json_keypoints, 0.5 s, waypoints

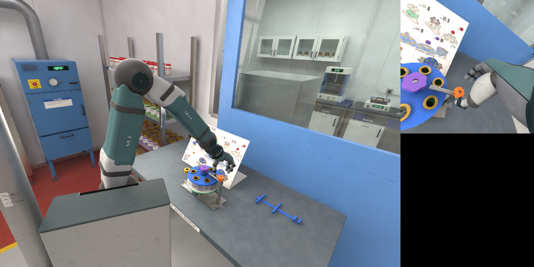R 211 -434 207, 15 1 -99, 9 -100 0, 54, tips 15 12 124, 21 82 126, 4 82 126. Base. Camera -458 -56 729, 85 -33 -40, -34 -94 5
{"arm": {"points": [192.9, -436.0, 325.6, 207.8, -397.2, 207.1, 214.2, -471.2, 206.9], "thumb": [14.7, 12.4, 124.4], "index": [21.3, 81.7, 125.6], "middle": [4.1, 81.7, 125.8]}, "base": [0.0, 0.0, 0.000]}

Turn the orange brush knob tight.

{"arm": {"points": [207.8, -371.9, 387.9, 194.7, -326.4, 268.3, 224.4, -414.6, 267.7], "thumb": [14.8, 2.4, 124.3], "index": [21.3, 90.5, 125.4], "middle": [4.2, 91.2, 125.7]}, "base": [0.1, 0.0, 0.000]}
